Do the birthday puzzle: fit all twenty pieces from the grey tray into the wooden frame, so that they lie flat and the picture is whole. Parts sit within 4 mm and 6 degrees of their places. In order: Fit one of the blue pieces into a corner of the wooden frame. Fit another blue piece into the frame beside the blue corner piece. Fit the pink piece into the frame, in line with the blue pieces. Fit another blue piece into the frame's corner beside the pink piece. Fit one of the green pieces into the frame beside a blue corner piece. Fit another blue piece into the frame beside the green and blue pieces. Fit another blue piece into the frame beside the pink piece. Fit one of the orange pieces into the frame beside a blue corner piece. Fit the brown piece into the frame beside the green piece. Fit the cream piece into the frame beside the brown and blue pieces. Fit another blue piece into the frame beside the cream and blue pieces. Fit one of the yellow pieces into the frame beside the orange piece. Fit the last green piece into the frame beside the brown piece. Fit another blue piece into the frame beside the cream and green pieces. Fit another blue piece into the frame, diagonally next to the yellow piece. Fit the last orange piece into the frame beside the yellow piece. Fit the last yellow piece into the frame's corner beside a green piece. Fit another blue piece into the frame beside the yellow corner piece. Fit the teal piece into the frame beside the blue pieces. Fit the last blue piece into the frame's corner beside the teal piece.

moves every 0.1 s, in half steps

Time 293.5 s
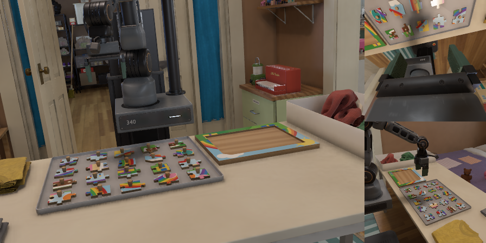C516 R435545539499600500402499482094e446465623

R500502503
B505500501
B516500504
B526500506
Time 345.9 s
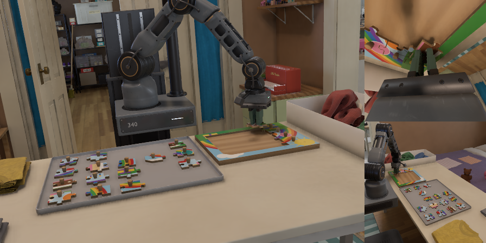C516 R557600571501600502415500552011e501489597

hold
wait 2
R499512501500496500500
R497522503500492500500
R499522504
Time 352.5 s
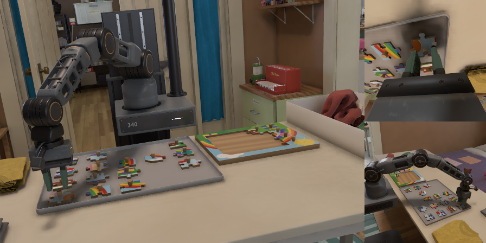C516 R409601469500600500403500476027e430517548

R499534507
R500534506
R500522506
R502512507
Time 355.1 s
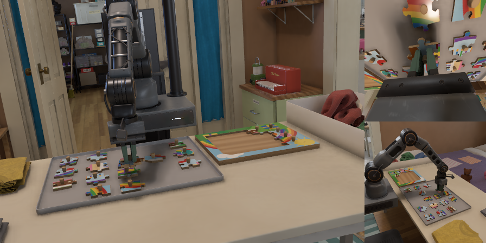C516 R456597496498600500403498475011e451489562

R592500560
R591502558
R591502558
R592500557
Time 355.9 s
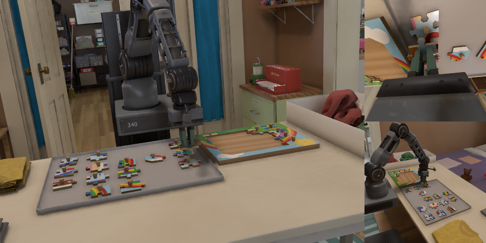C516 R497597520498600500403498475011e470482574

R592502557
R592502557500500497500
R592500557
R592500557
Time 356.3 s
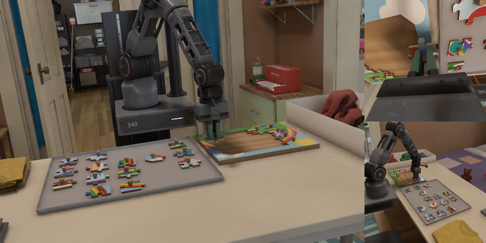C516 R517596532499600500403499475011e480483580

R591502558
R594502558
R592502557
R592500557
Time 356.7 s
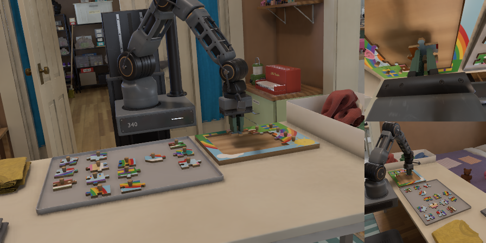C516 R535597543499600500403499475011e489485586

R591502556
R585504553
R572508546
R560510538
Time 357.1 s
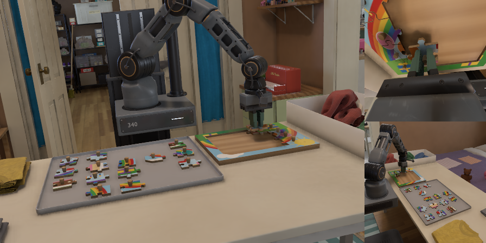C516 R555597555500600500403499475011e499490590

R542514526
R525516518
R510510510
hold
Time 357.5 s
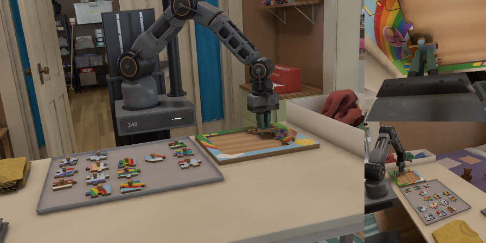C516 R560600558500600500403500475011e503493592

R499502501
hold
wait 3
R499514501
R497524503
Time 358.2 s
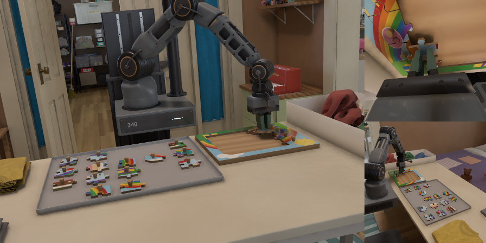C516 R560602558500600500403500475011e503494591

R497524503
R499516501
R499512501
R499510501
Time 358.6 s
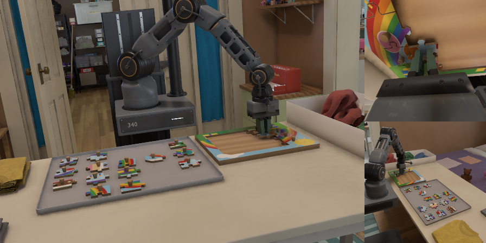C516 R560605558500600500403500475011e505496591

R499510504
R500508503
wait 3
R497502503
hold
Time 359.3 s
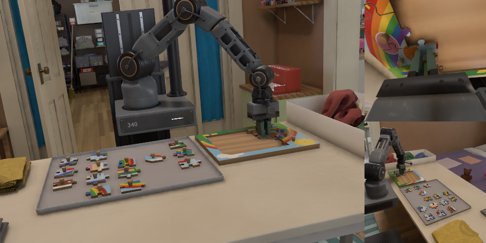C516 R560606558500600500403500475011e505497590

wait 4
R499500504
hold
hold
hold
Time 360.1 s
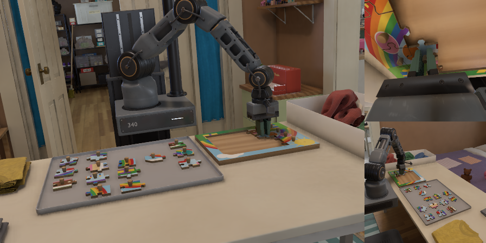C516 R560606558500600500403500475011e505497590

R499502501499500501516
hold
R500502503500500500500
hold
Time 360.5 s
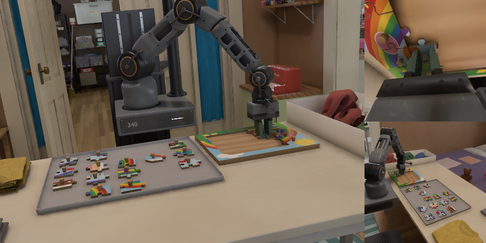C516 R560606558500600500403499475026e505497590

hold
hold
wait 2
R493472502
R479448499
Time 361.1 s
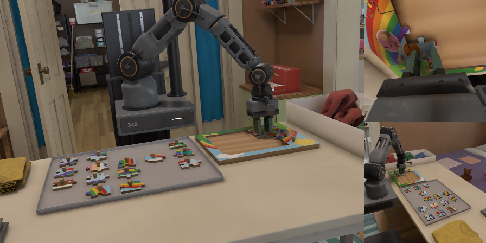C516 R560604558499600500403499475027e504495591

R445452494500498500500
R413474490
R396490487500498500500
R391498487500496500500
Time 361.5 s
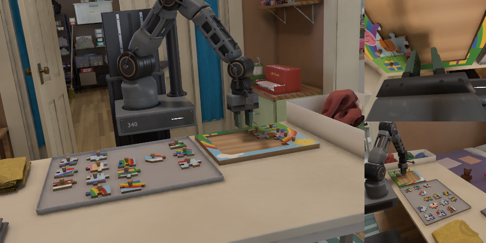C516 R540597555500600500404500473027e493485591

R392500486499496501500
R393500484499496501500
R392502486
R392502486500496500500
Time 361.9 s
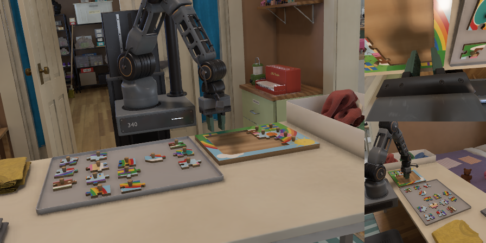C516 R519597552500600500404500471027e481478590

R394502487
R392502486499496501500
R392502486500496503500
R392500486500496503500
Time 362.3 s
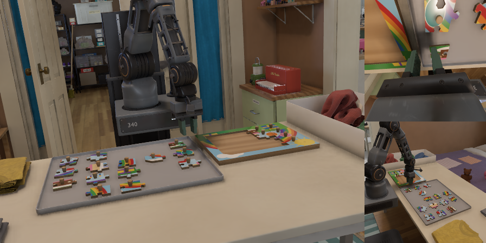C516 R493597548500600500405500468027e470474589

R393500484499496501500
R392502486499496501500
R392502486499496501500
R393502484499494501500
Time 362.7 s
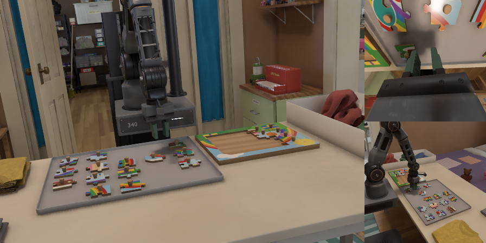C516 R472597545500600500406500465027e459472588

R393500484
R391500485500496503500
R391502485501496501500
R392502483500496500500
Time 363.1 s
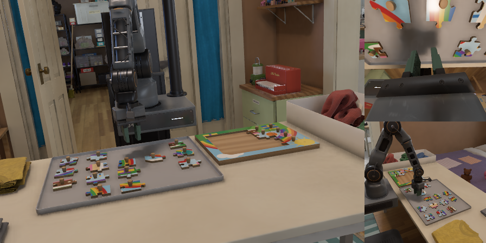C516 R446597541500600500408500461027e449472587

R391502482499496501500
R389502483500496503500
R389502483500496503500
R391502485499496501500
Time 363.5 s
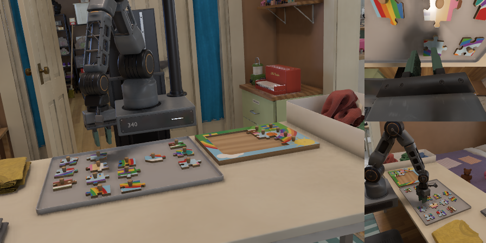C516 R425597538499600500409500459027e438474584

R392502483
R396504484500498500500
R408508487
R425512489500498503500
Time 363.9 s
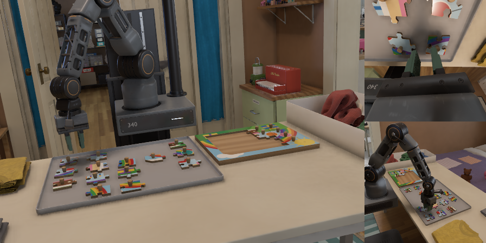C516 R403597535500600500410500457027e427478582

R447518492500498503500
R469522495
R484516499
hold
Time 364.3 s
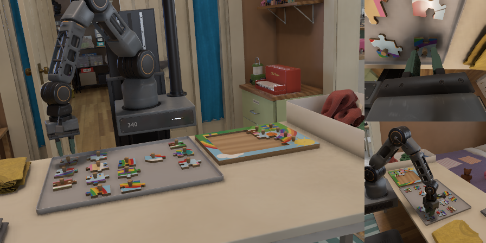C516 R395601534499600500410499457027e422481579

hold
hold
hold
R500518506
R500534506
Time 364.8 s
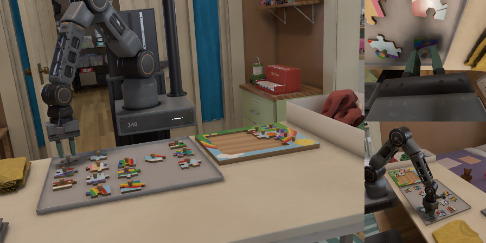C516 R395603534499600500410499457027e422482578

R499534504
R499524504
R500512503
hold
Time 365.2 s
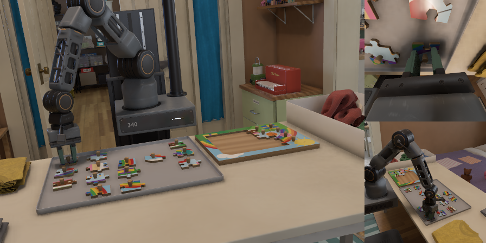C516 R395608534499600500410499457027e420485575

R499502501
R500502503499500499473
hold
R499500504500500500500
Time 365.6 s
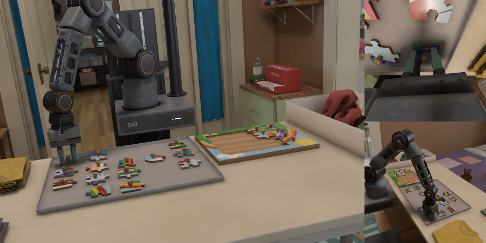C516 R395608534499600500410499457027e420485575

hold
hold
hold
hold
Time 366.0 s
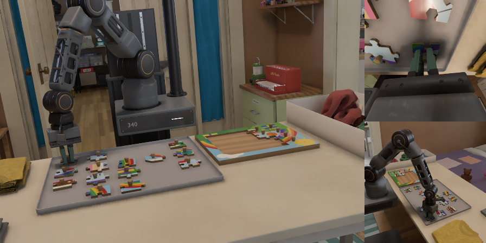C516 R395608534499600500410499457011e420485575

hold
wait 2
R504476501
R514450502
R547448506
